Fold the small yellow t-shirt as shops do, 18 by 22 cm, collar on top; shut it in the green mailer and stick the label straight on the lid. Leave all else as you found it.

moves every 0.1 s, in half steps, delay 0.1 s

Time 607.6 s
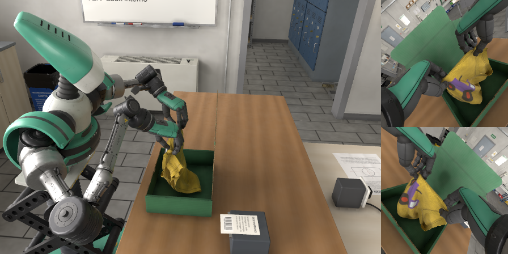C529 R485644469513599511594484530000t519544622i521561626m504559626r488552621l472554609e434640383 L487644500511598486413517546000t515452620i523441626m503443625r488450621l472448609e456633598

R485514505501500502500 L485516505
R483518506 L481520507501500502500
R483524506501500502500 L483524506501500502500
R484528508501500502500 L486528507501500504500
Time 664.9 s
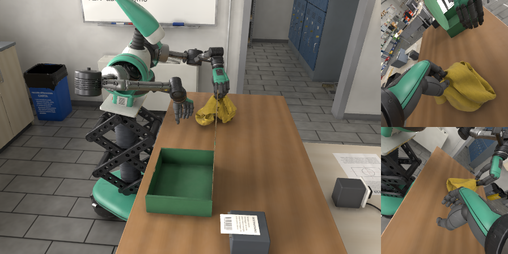C529 R490666563500600500526500597040t515519625i521574625m504574625r487574622l472577610e407606519 L533661614500600500483500599000t520452620i522437627m503445624r487449622l472447609e507642713

hold
hold
hold
hold
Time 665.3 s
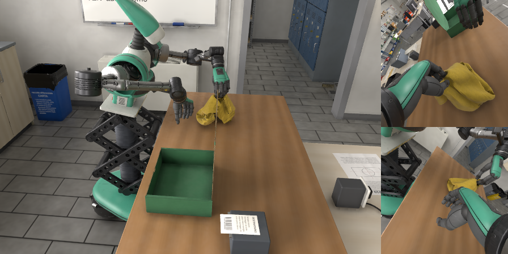C529 R490666563500600500526500597040t515519625i521574625m504574625r487574622l472577610e407606519 L534661615500600500483500599000t520452620i522437627m503445624r487449622l472447609e507642714

hold
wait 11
R508500504t500501500i500499500l500499500
R518502509504500499500t500503500i500497500m500498500r500498500l500498500
R529504515508500499500t500506499l500497500
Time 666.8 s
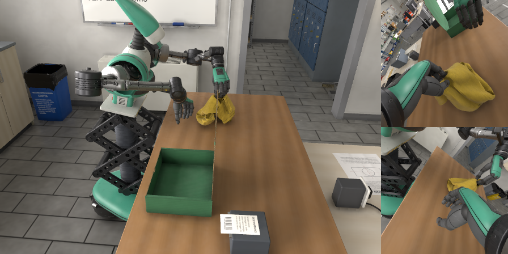C529 R491666563500600500526500597040t515519625i521574625m504574625r487574622l472577610e408607519 L534661614500600500483500599000t520452620i522437627m503445624r487449622l472447609e507642714

R537508521510500499500t500503500m500498500r500497500l500499500
R545512527511500496500t500504499i500498499r500496500l500496500
R552514528513502495500t501514497i500492499m500496499r500494500l500494500
R553516530515502495500t500503500i500496500m500495500l500496500
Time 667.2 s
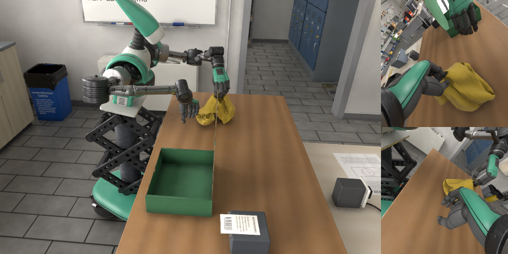C529 R498667568501600507526493596033t515524624i521571625m504572625r487571622l472574610e415613516 L534661614500600500483500599000t520452620i522437627m503445624r487449622l472447609e507642714

R552518533515500495500t499501501m500495500r500495500l500495500
R550520533515500495500t499498502i500498501m500496501
R549522532515500495500t500502500i500499500m500499500r500496500l501495500
R545526533515500495500t502518494i500490497m500495498
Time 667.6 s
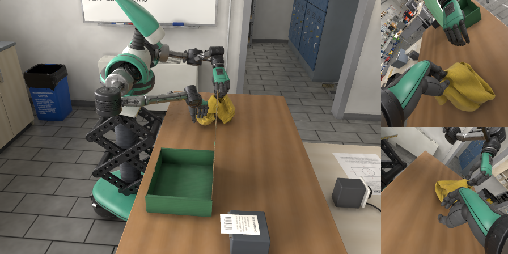C529 R509671575504598518526482595023t515528624i521566625m504567625r487565622l472568610e426624513 L534661614500600500483500599000t520452620i522437627m503445624r487449622l472447609e507642714

R543530534517500494500t500503500i500496500m500495500r500497500l500496500
R543532534517500494500t500504499i500498500m500498500
R541534532517500494500t501509497i500495499m500497499r500497500l500497500
R536534530515500495500t499498501i500499500m500497500
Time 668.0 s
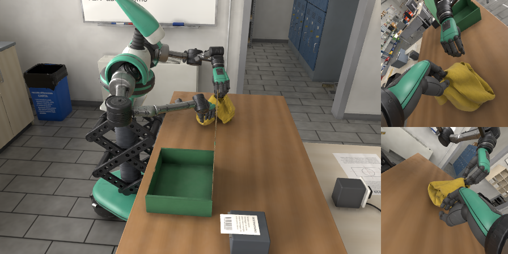C529 R519677582507595529525470592010t516536623i521561625m504562625r487562622l472563610e435634514 L534661614500600500483500599000t520452620i522437627m503445624r487449622l472447609e507642714

R528532526511502496500t500501500i500498500m500498500l500498500
R520524521509502497500t501510496i500494498m500495499
R513516512508500497500t500496502i500501501m500500501r500499500l500499500
R506508506t500507498i500497499m500497499r500496500l500496500
